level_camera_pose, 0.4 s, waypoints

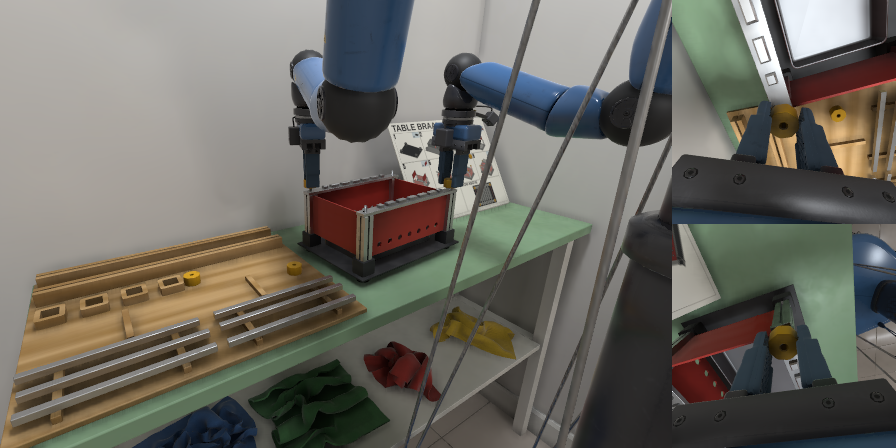R 260 197 808, 0 100 0, 50 0 -87, 28. L -53 193 790, 0 100 0, 19 0 -98, 28. Base. Camera 362, 0 35 94, 100 0 0
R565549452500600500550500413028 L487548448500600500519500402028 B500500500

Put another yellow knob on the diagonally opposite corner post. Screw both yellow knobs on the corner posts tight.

R565549452500600501550500413000 L487550448500600500519500402043
